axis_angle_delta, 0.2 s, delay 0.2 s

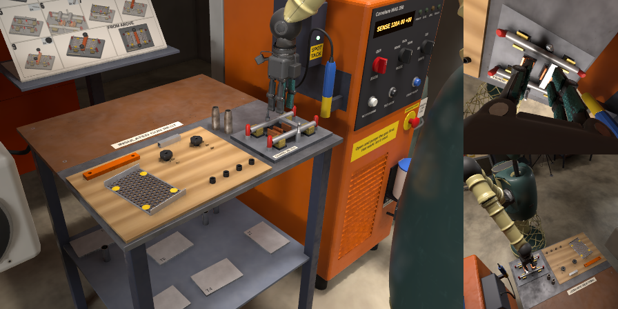R 625 -393 107, 1 0 -100, -16 -99 0, 38. Camera 124 692 646, 45 -73 -52, -85 -52 -1

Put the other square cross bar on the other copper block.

position: 6.3 5.7 1.7; rotation: 0.00 0.01 1.00 21.7
